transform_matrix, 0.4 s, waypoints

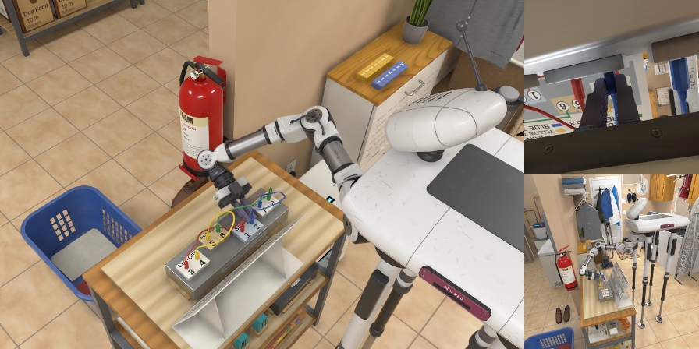R 572 63 908, -92 12 -37, -13 -99 -1, 12. Base. Camera -28 786 2175, 41 -52 -75, -74 -67 6
matrix: 0.371 -0.128 -0.920 0.572 -0.041 -0.992 0.121 0.063 -0.928 -0.007 -0.373 0.908; gripper: 0.012
base: 0.000 0.000 0.000

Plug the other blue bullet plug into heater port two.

matrix: 0.387 -0.128 -0.913 0.571 -0.049 -0.992 0.118 0.063 -0.921 -0.001 -0.390 0.906; gripper: 0.022
